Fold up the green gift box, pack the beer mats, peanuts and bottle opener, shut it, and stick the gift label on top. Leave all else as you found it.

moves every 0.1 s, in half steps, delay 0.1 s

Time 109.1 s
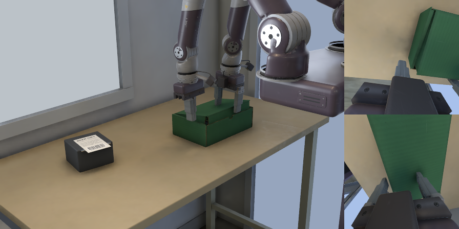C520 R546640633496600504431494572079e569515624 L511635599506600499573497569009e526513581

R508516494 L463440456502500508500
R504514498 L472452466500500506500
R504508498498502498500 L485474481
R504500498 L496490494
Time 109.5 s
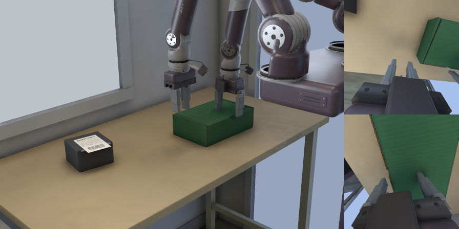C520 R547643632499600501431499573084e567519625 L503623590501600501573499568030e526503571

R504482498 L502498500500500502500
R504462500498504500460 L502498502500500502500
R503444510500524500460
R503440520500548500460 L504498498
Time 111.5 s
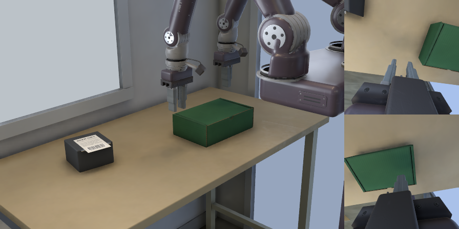C520 R546624651500600500573500569000e579506633 L499623589497600501570502571030e526502570

L387520483518462527500
L363522476526456534500
L350520469534450536500
L348514461546446535500e437550446
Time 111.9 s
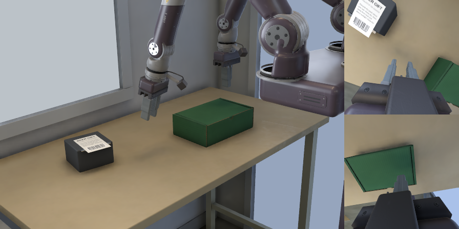C520 R546624651500600500573500569000e579506633 L473629586475596512546501589030e517509565

Re498502502 L355508453556448531500e448562427
L373504448567450522500e455566417
Re498504500 L401500444573456514500e461568412
R502498500e496502500 L431498442576464505500e469568408
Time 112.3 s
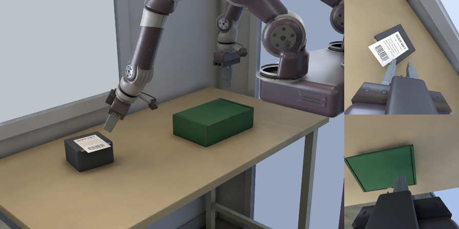C520 R546624651500600500573500569000e579506633 L444631576450579536513465593030e505521551

Re496502502 L463494442574472494500e481566409
Re498502502 L493496445571480486500e491562415
Re498502500 L513496451565486480500e497556422
Re498502500 L525496455555492477500e502550434
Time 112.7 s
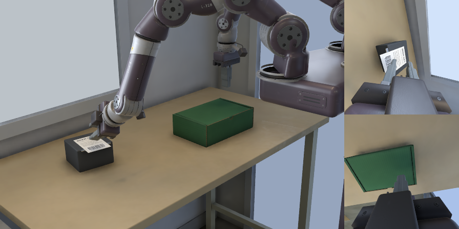C520 R546624651500600500573500569000e578506634 L438631564446556563492422562030e500535532

L528498464543496481500e503538448
Re498502500 L526498475531498484500e506530462
L517498487519500489500
L508498494
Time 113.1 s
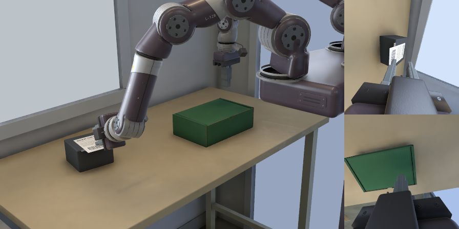C520 R546624651500600500573500569000e578506634 L442631557451543576478410537030e501543520

L504498498
hold
hold
L502496500
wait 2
L502496502
hold
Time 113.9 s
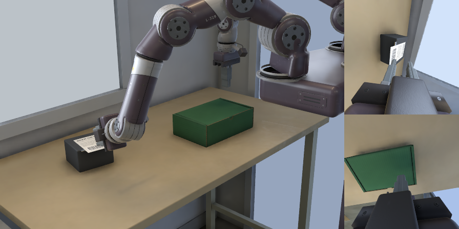C520 R546624651500600500573500569000e578506634 L443631557452542576477409536030e501544519

hold
hold
L506514500500496500500
L508532500500494500500
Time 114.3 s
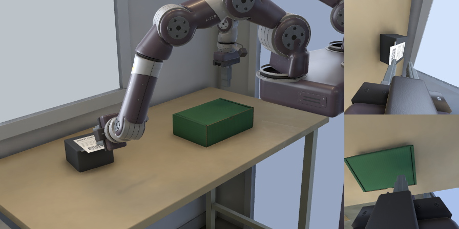C520 R546624651500600500573500569000e578506634 L443631557451542576477409536030e501544519

L506542504500494500500
L499544512
L491530521500496502500
L484516529
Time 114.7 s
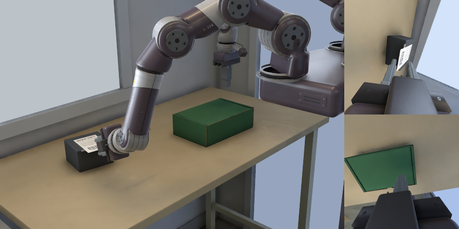C520 R546624651500600500573500569000e578506634 L443640559449542575476409535030e500551520

L486508527
L489504521500500500500
hold
L500498502
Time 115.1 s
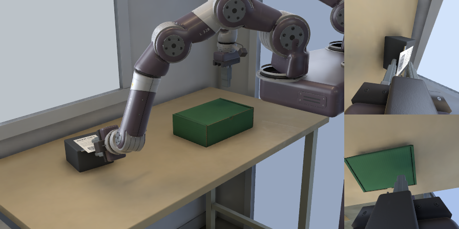C520 R546624651500600500573500569000e578506634 L439643564448542574476409534030e499555525

hold
L504498500500500500470
hold
hold
L502500500
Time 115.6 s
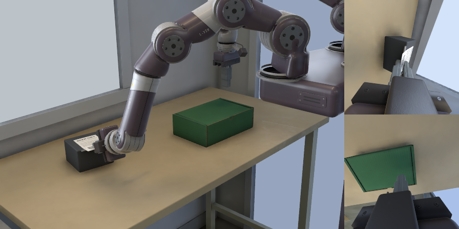C520 R546624651500600500573500569000e578506634 L439642564448542574476409534003e499555525

hold
hold
L504504498
L502496500
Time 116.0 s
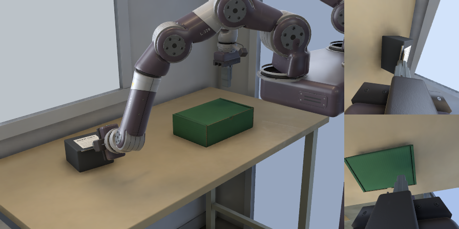C520 R546624651500600500573500569000e578507634 L439641565447540575477408533000e499555525

L500484504
L496468508
L493454514
L491450515
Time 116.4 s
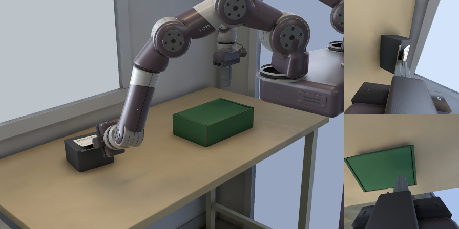C520 R546624651500600500573500569000e578506634 L439638565448542574476409534000e499551525

L495444512
L498436508
L500434502
L504442500
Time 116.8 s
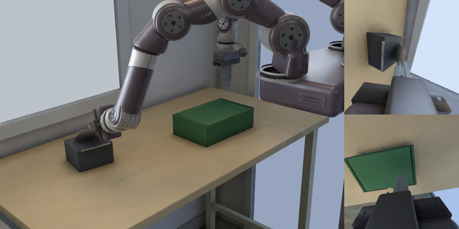C520 R546624651500600500573500569000e578506634 L437627568448542574476409535000e500540528

L504460498
L504480500
L502494500
hold
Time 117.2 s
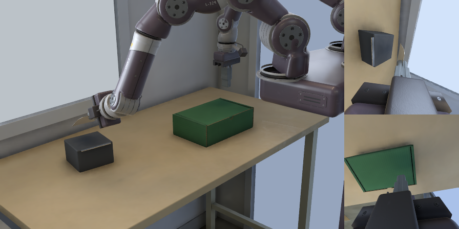C520 R546624651500600500573500569000e578506634 L437618568448542574476409535000e502533528

hold
hold
L533496524500516500500
L565498550500534500500
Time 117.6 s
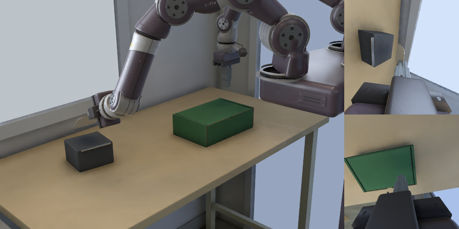C520 R546624651500600500573500569000e578506634 L437618568448542574476409534000e502533528

L594498570500548500500
L613496583500560500500
L621496589500564500500
L625496588500566500500
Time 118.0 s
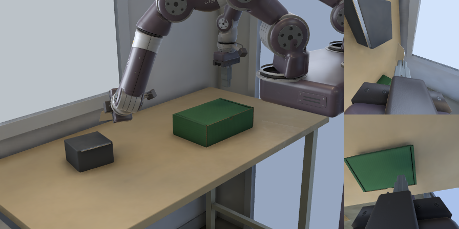C520 R546624651500600500573500569000e578506634 L455618581475543587488410541000e502532532

L625496586500566500500
Re498502500 L625496584502566500500e506506564
L625498582502566500500e510510573
L625496580500566500500e511508579
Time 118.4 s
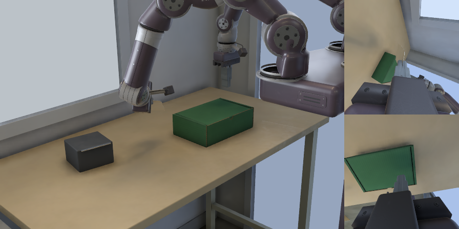C520 R546624651500600500573500569000e578506634 L481618600517543589508410542000e502531544

L625498580500564498500
L620498577500560498500
L606504572500546500500
L592510568502530500500
